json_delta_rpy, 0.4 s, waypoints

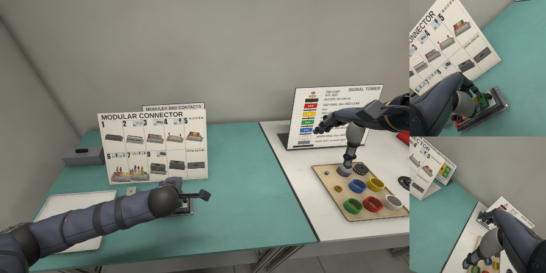R 407 -364 337, 0 0 -100, 100 0 0, 96, tips 15 -12 123, 21 106 124, 4 106 125, -13 107 122, -28 104 102. L 447 53 67, 1 0 -100, -100 1 -1, 4, tips 15 -33 124, 16 -60 125, 7 -43 75, -10 -40 66, -22 -39 59. Base. Head -6 43. Camera 132 -9 655, 73 -7 -68, -10 -99 0

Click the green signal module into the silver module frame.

{"right": {"position": {"x": 0.4, "y": -0.1, "z": -0.3}}, "left": {"position": {"x": -1.0, "y": 0.9, "z": -11.2}, "rotation": {"roll": 0.0, "pitch": -0.5, "yaw": 0.0}, "grip": 0.06, "thumb": {"thumb_x": 0.2, "thumb_y": 0.3, "thumb_z": 0.8}, "index": {"index_x": -0.1, "index_y": -1.1, "index_z": 0.3}, "middle": {"middle_x": -0.1, "middle_y": -0.3, "middle_z": -0.2}, "ring": {"ring_x": 0.0, "ring_y": 0.0, "ring_z": -0.3}, "little": {"little_x": 0.2, "little_y": 0.0, "little_z": 0.0}}, "base": {"forward": -0.1, "left": 0.0, "turn_left": 0.0}}
